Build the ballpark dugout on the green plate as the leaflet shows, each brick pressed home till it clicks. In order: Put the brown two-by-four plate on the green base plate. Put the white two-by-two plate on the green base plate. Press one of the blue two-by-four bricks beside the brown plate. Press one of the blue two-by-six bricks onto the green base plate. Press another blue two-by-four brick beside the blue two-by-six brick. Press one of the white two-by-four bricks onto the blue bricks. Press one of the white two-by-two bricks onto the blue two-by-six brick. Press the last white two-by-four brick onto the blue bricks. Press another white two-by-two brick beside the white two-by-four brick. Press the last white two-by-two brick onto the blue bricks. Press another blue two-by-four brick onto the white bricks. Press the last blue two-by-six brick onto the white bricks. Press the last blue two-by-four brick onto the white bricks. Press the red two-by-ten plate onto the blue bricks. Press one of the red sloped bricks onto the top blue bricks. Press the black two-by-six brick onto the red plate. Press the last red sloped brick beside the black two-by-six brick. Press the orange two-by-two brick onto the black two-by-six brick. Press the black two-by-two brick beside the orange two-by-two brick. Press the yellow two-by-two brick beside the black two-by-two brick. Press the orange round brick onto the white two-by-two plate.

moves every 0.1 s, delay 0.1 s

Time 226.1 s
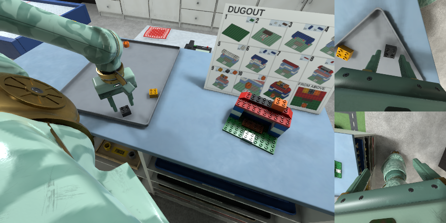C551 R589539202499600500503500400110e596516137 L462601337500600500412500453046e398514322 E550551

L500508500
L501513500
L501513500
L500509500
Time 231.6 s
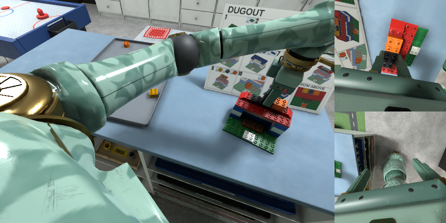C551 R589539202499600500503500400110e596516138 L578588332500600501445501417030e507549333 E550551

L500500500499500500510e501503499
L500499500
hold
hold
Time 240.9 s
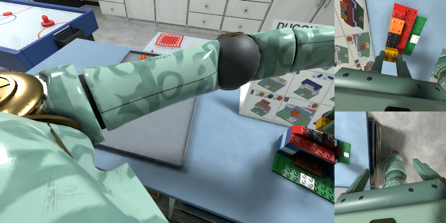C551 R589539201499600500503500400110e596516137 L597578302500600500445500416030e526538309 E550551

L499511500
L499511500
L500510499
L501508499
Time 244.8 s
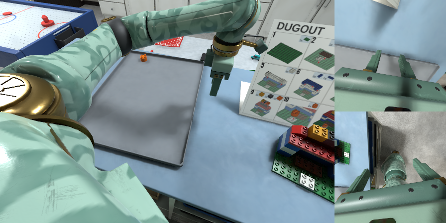C551 R589539201499600500503500400110e596516137 L534586344501600500473500404045e466547351 E550551

L451513545500492501500
L452515546500492501500
L454515547500492501500
L455514548501492501500
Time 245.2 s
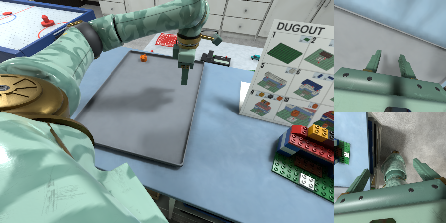C551 R589539201499600500503500400110e596516137 L513593365500600499485499401045e445549350 E550551

L456513549501492500500
L458512550501492500500
L459510551501492500500
L460507552501492500500
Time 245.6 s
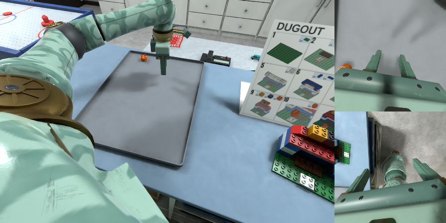C551 R589539201499600500503500400110e596516137 L494599387500600499497499400045e434549348 E550551

L461505552501492500500
L465503550501492500500
L470501546501493500500
L477501537501495501500
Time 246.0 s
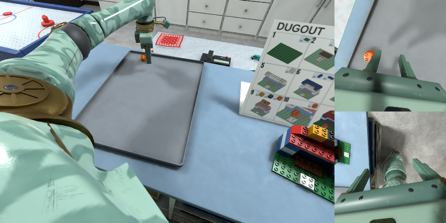C551 R589539201499600500503500400110e596516137 L477601410501600499509499400045e437550349 E550551

L484500527501496501500
L491499516
L497499508
L500499503
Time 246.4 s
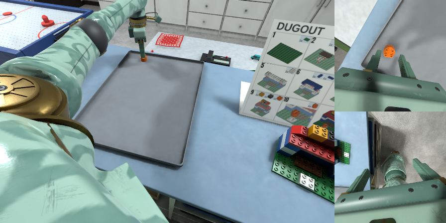C551 R589539201499600500503500400110e596516137 L471601420500600499514499401045e448548351 E550551

L500499501501499500500
hold
hold
hold
hold
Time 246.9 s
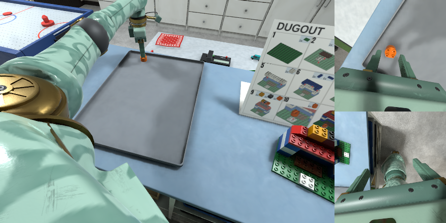C551 R589539201499600500503500400110e596516137 L471601420500600500515500401045e449548351 E550551

hold
L501500500
hold
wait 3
L500502500
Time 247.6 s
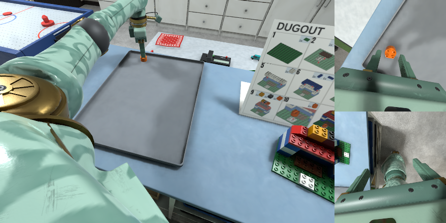C551 R589539201499600500503500400110e596516137 L471601420500600500515500401045e449548351 E550551

L500508499
L500513499
L499512500
L499508500
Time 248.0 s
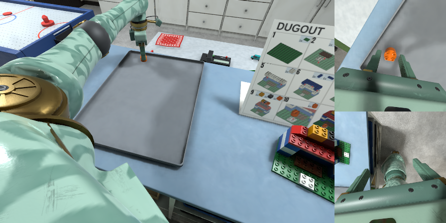C551 R589539201499600500503500400110e596516137 L471605420500600500515500401045e450549351 E550551

L499504499
L500502500500500500460
L500501500500500500460
L500500500500500500460
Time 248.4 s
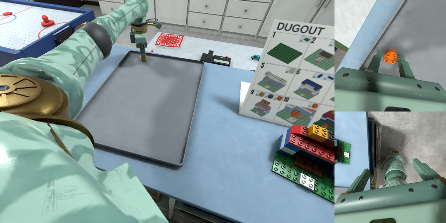C551 R589539201499600500503500400110e596516137 L471607420500600500515500401030e451550351 E550551

hold
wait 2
L500499499
L502497497500501500500
L505495493
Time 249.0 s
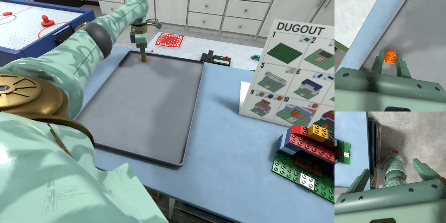C551 R589539201499600500503500400110e596516137 L471607420500600500515500401030e450550351 E550551

L512496485500502500500
L520497476500504500500
L529498465500505500500
L536497456499506499500
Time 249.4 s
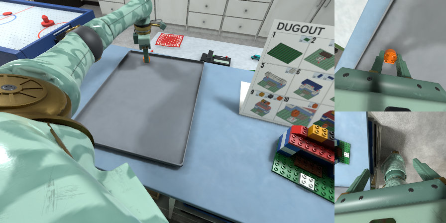C551 R589539201499600500503500400110e596516137 L476606414499600501511501401030e443552350 E550551

L540492452499507499500
L542486450499508500500
L543478449498508500500
L543471449498507499500
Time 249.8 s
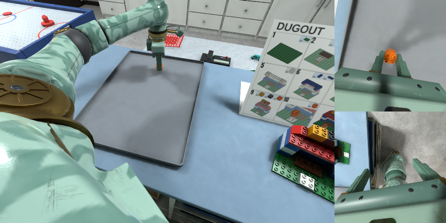C551 R589539201499600500503500400110e596516137 L493602394500600502501502400030e437552348 E550551

L543468449499507500500
L543468449499508500500
L544474449499508500500
L544482449499508500500
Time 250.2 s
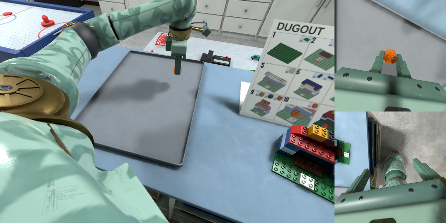C551 R589539201499600500503500400110e596516138 L512589371500600501489501401030e444549350 E550551

L543490449499507500500
L543495449499507500500
L543498449500508499500
L543500449500508499500
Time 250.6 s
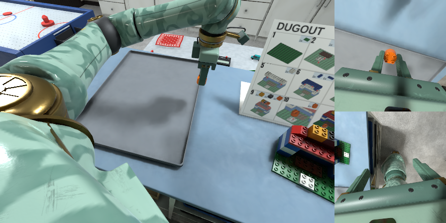C551 R589539201499600500503500400110e596516138 L531585349499600500478500402030e461547352 E550551

L543501450500507500500
L543502450499507500500e551503485
L543502449499508499500e551505481
L542502449500508499500e550503476
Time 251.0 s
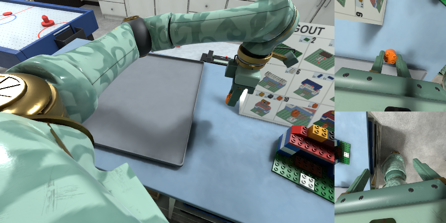C551 R589539202499600500503500400110e596516138 L550585327499600500467500406030e483546347 E550551

L543502450500507499500e550502471
L543502450500507499500e548503467
L543505449500507499500e545505462
L542508450500507499500e542506457
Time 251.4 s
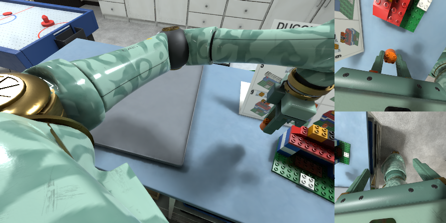C551 R589539201499600500503500400110e596516138 L569586304499600500457500410030e505547334 E550551

L538514454500507498500e535511456
L534521460500506498500e528516457
L526525470500505499500
L518525479500503499500
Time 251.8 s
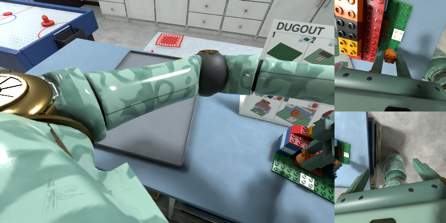C551 R589539201499600500503500400110e596516138 L586593284499600500448500415030e522551315 E550551

L510519489
L504512496500501499500
L501506499
hold
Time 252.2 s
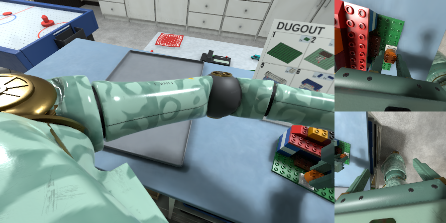C551 R589539201499600500503500400110e596516138 L591601278500600500445500417030e525556306 E550551

hold
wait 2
L500501500
L501503500
L501504500
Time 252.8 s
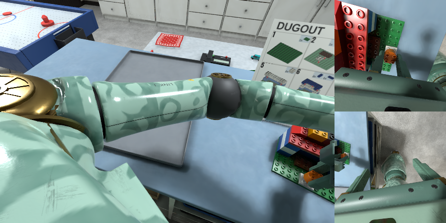C551 R589539201499600500503500400110e596516137 L591602278500600500445500417030e525556306 E550551

L500504499499500499500
L499504499
L499504500
L499505500
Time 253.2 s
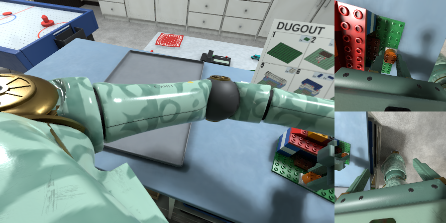C551 R589539201499600500503500400110e596516137 L591604278501600499445500417030e525558306 E550551

L499507500
L499509500
L499509500
hold
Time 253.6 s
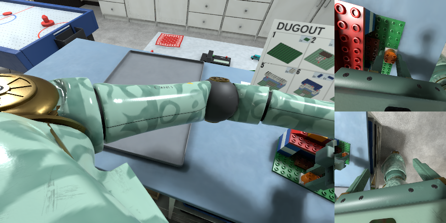C551 R589539201499600500503500400110e596516138 L591605278501600499445500417030e525558306 E550551

hold
L500504501
L500499501501500501510
hold
hold
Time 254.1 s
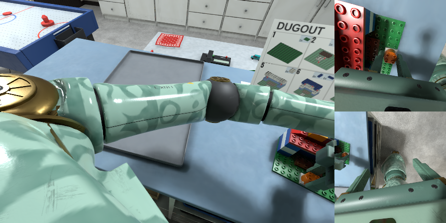C551 R589539201499600500503500400110e596516137 L591605278500600500445500416040e525558306 E550551

hold
hold
L500499500
L500498500
L499492500
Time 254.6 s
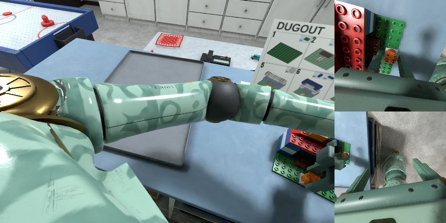C551 R589539201499600500503500400110e596516137 L591605278500600500445500417040e525558305 E550551

L499485500
L500473500
L499464500
L495468502
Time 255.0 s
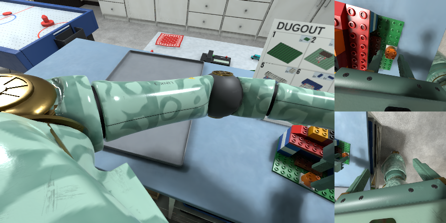C551 R589539201499600500503500400110e596516137 L591598278500600500445500417040e526553306 E550551

L490477506
L482487513
L472494521499500500540
L461492529
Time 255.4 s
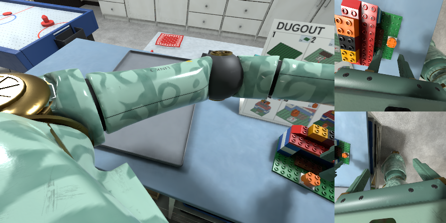C551 R589539201499600500503500400110e596516138 L587587281500600501445501417040e523547313 E550551

L453486535e463494546
L448479538e458487545
L447474539e453481542
L447475539e451481536
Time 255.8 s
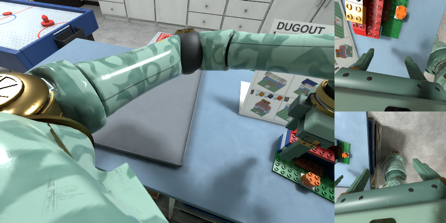C551 R589539201499600500503500400110e596516137 L568581296501600500445501417080e507544333 E550551

L449481537e450485530
L456489532e454491523
L465495526e463496515
L476498518
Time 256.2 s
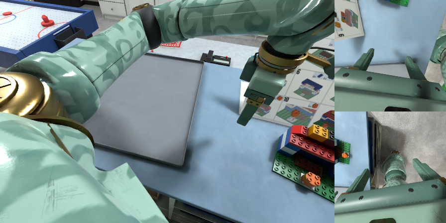C551 R589539201499600500503500400110e596516137 L546573312501600500445500417080e486539347 E550551

L486500510
L493500505501500501500
hold
hold
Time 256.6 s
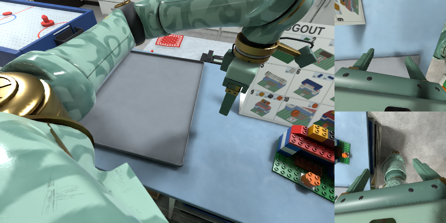C551 R589539201499600500503500400110e596516137 L539573317500600500445500417080e477538350 E550551

L500500499
hold
hold
hold
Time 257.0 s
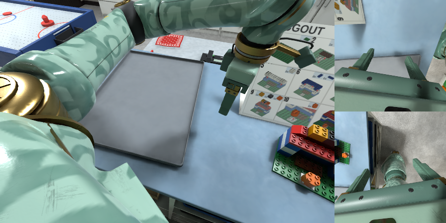C551 R589539201499600500503500400110e596516137 L539573317500600500445500417080e478538349 E550551

hold
hold
hold
hold
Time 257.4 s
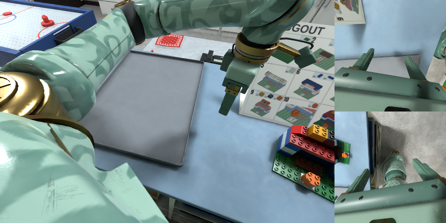C551 R589539201499600500503500400110e596516137 L539573317500600500445500417080e478538349 E550551

hold
hold
hold
hold
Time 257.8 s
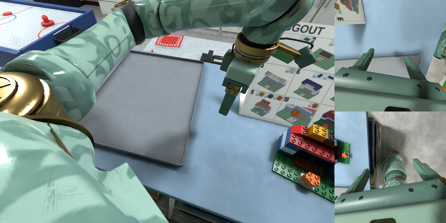C551 R589539201499600500503500400110e596516137 L539573317500600500445500417080e478538349 E550551

done
